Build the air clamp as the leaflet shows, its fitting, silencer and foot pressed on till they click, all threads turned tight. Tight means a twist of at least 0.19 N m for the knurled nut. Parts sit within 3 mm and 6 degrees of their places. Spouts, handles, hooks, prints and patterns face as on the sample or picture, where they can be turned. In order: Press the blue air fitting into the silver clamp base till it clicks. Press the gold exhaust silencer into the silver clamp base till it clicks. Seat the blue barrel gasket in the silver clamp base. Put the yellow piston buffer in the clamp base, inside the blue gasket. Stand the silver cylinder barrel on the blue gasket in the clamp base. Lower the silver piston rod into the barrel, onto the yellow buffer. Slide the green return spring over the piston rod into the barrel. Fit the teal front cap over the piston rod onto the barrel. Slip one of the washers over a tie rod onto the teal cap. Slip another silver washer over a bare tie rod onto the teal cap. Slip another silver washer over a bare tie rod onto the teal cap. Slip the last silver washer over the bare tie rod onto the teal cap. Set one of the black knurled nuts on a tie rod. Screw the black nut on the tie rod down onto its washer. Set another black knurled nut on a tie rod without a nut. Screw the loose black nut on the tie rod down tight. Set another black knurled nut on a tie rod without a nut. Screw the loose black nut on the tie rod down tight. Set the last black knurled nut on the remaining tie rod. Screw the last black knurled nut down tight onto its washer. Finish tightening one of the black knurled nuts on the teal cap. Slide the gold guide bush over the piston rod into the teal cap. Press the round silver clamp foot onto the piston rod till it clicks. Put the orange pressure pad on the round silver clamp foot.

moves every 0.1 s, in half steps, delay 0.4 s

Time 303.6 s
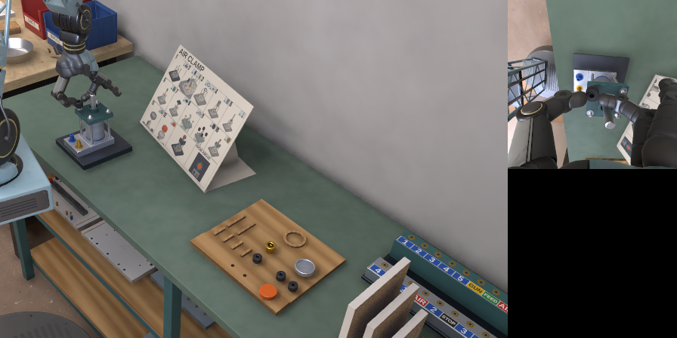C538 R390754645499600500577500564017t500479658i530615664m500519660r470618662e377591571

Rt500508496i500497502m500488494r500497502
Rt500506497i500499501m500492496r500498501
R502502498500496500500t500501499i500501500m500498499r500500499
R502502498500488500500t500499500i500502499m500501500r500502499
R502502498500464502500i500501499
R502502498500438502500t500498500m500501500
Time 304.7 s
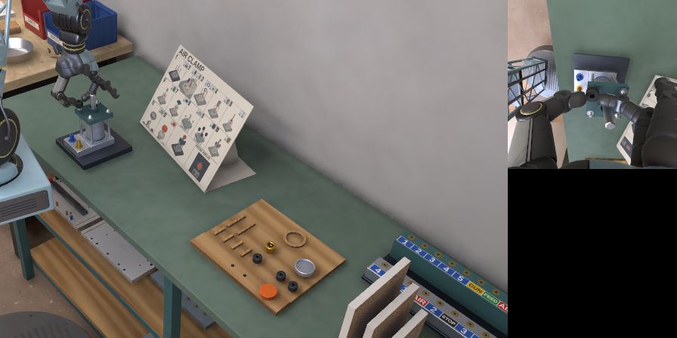C538 R390754645499600500565501576019t500478658i530611667m500520660r470611667e378591572

R502500498500400500500i500509493r500510492
R502500498500400500500i500506495
R504502499500400502500i500503497r500504497
R504502499502404502500i500505496
R503500496502434502500r500501499
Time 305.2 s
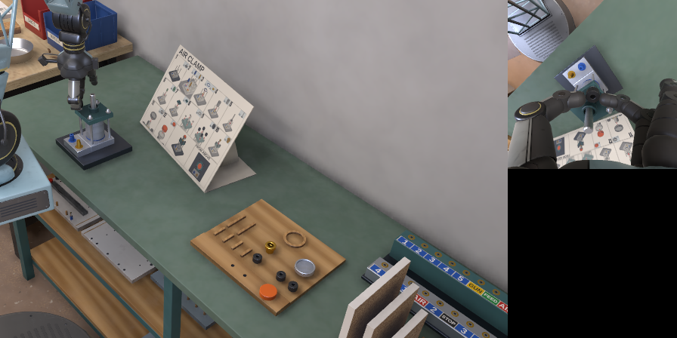C538 R390754645500600500484500599021t500477658i530620662m500522660r470618662e383592570

R503500496500472500500
Ri500501499r500501499
Rr500504496
hold
Rt500503500m500497500r500503498
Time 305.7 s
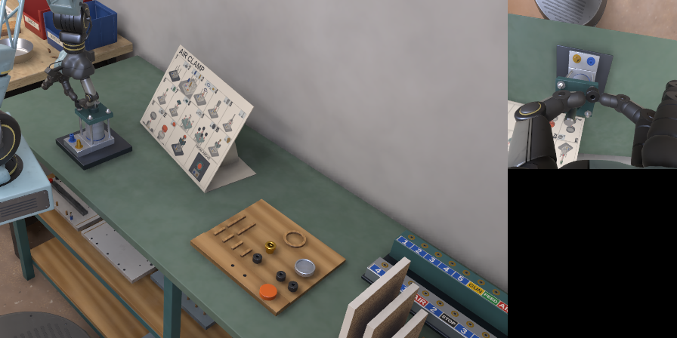C538 R390754645500600500422500562021t500477658i530624657m500522660r470623658e389592569

R503500496500504502500t500505500m500495500
R503500496500516500500m500495500
R503502496500542500500t500500499i500499501m500498499r500501499
R503502496500568500500t500501498i500496503m500495497r500497503
R502502498500588502500i500495504r500494505
